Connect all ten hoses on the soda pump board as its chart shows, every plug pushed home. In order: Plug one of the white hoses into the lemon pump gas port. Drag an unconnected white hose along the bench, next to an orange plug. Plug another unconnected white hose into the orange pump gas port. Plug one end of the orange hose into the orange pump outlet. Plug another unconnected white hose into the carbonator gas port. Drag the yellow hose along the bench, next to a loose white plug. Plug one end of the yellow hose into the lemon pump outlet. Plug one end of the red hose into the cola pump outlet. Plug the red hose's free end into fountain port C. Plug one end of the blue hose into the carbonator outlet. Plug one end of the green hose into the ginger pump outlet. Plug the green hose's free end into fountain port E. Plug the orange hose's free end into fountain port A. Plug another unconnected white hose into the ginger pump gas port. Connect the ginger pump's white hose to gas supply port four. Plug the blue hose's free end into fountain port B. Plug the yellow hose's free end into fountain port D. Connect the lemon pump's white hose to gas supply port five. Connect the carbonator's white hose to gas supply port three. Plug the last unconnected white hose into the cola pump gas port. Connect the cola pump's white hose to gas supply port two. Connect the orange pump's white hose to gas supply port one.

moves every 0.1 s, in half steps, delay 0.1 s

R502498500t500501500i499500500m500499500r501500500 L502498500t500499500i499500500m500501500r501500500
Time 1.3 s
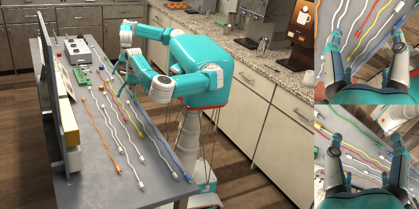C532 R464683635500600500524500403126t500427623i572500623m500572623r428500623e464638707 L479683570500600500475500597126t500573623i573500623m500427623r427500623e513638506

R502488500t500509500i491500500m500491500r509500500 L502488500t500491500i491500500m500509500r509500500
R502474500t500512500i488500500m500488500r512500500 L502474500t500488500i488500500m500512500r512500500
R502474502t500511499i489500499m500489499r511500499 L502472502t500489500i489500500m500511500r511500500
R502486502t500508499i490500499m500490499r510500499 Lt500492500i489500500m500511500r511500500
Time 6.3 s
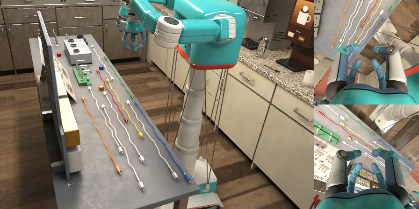C532 R465619635500600500524500403036t500475623i525500623m500525623r475500623e465586705 L480619570500600500475500597037t500525623i525500623m500475623r475500623e514580508

L506500514508496498500
L510504520512496496500
L514506528518494492500e502508496
L518506536524490490500e504506494
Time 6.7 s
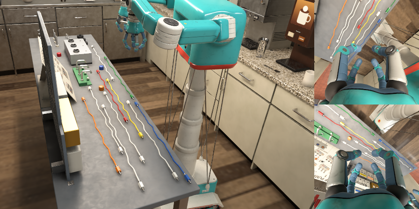C532 R465619635500600500524500403036t500475623i525500623m500525623r475500623e465586705 L481620573501600505473495596037t500525623i525500623m500475623r475500623e514581508

L521506542528486488500e506506492
L525504548532484486500e506512492
L525498554534480482500e506514492
L527494560538476478500e506516492
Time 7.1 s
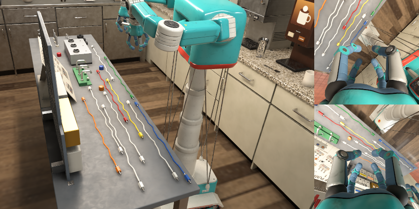C532 R465619635500600500524500403036t500475623i525500623m500525623r475500623e465585705 L485622582509596526463479591037t500525623i525500623m500475623r475500623e515583506

L527488564542472473500e508522488
L525478564546468469500e510522488
L523470564548466463500e512524486
L515462562548462459500e510524490
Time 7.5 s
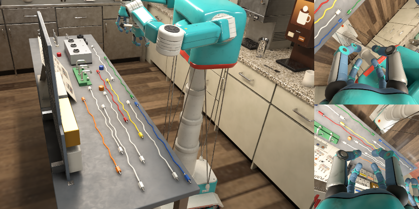C532 R465619635500600500524500403036t500475623i525500623m500525623r475500623e465585705 L491619597519581556440464572037t500525623i525500623m500475623r475500623e516587504

L505454558549456453500e514526486
L495448550549452447500e516526484
L482444540549450441500e514528488
L468444528549448437500e514528490
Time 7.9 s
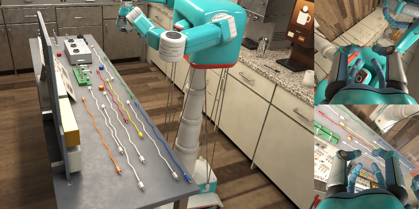C532 R465620635500600500524500403036t500475623i525500623m500525623r475500623e466585705 L492609610518547586411471534037t500525623i525500623m500475623r475500623e519592502

L452450517549446433500e516530488
L440460501547444427500e518532488
L430472485545442423500e520528486
L422490469545440421500e520528488
